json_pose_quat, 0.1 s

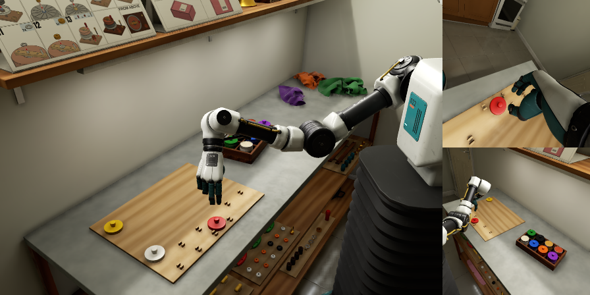R 603 -19 125, 0 0 -100, 9 100 0, 28, tips 15 25 124, 23 68 125, 6 68 125, -10 40 66, -22 40 60. Base. Camera 577 851 792, 1 -87 -50, -100 0 -1
{"arm": {"position": [0.603, -0.019, 0.125], "rotation": [0.001, 0.047, 0.999, 0.001], "gripper": 0.028, "thumb": [0.015, 0.025, 0.124], "index": [0.023, 0.068, 0.125], "middle": [0.006, 0.068, 0.125], "ring": [-0.010, 0.040, 0.066], "little": [-0.022, 0.040, 0.060]}, "base": [0.000, 0.000, 0.000]}

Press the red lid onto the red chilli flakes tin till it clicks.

{"arm": {"position": [0.604, -0.019, 0.119], "gripper": 0.029, "index": [0.024, 0.069, 0.125], "middle": [0.006, 0.069, 0.125], "little": [-0.021, 0.040, 0.060]}}
